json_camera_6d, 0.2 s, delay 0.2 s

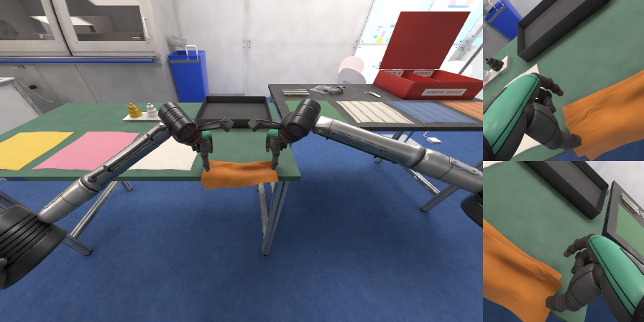R 99 -14 551, -6 75 66, -8 -66 75, 51, tips 15 1 124, 15 92 125, 6 43 73, -10 42 63, -22 41 57. L -111 -9 549, 6 75 66, 2 66 -75, 51, tips 15 -2 124, 15 -92 125, 6 -43 73, -10 -40 64, -22 -39 59. Base. Head 0 28. Camera 394, 0 -75 -66
{"right": {"position": [0.099, -0.014, 0.551], "rotation": [-0.995, 0.009, -0.095, -0.077, -0.657, 0.750], "gripper": 0.051, "thumb": [0.015, 0.001, 0.124], "index": [0.015, 0.092, 0.125], "middle": [0.006, 0.043, 0.073], "ring": [-0.010, 0.042, 0.063], "little": [-0.022, 0.041, 0.057]}, "left": {"position": [-0.111, -0.009, 0.549], "rotation": [0.998, -0.058, -0.027, 0.018, 0.662, -0.749], "gripper": 0.051, "thumb": [0.015, -0.002, 0.124], "index": [0.015, -0.092, 0.125], "middle": [0.006, -0.043, 0.073], "ring": [-0.010, -0.040, 0.064], "little": [-0.022, -0.039, 0.059]}, "base": [0.000, 0.000, 0.000], "head": [-0.001, 0.490]}

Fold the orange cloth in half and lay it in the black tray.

{"right": {"position": [0.103, -0.038, 0.526], "rotation": [-0.995, 0.003, -0.101, -0.077, -0.668, 0.740], "gripper": 0.050, "thumb": [0.015, 0.002, 0.125], "index": [0.015, 0.092, 0.126], "middle": [0.006, 0.043, 0.074], "ring": [-0.010, 0.040, 0.065], "little": [-0.022, 0.041, 0.058]}, "left": {"position": [-0.111, -0.025, 0.528], "rotation": [0.998, -0.056, -0.030, 0.019, 0.713, -0.701], "gripper": 0.051, "thumb": [0.015, -0.002, 0.124], "index": [0.015, -0.092, 0.125], "middle": [0.006, -0.043, 0.074], "ring": [-0.010, -0.040, 0.066], "little": [-0.021, -0.039, 0.059]}, "base": [0.000, 0.000, 0.000], "head": [0.000, 0.490]}
